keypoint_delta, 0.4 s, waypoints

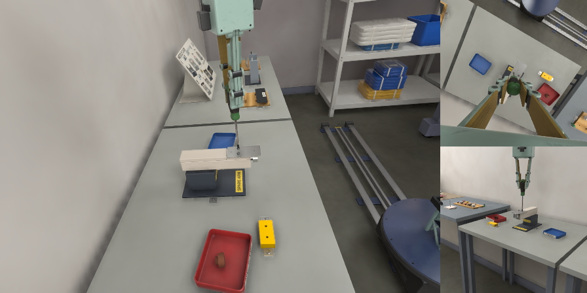R 5 267 591, 0 100 0, 29 0 -96, 30. Camera 570, -7 58 81, 99 11 0

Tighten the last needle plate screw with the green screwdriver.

R501497500501500493494500508
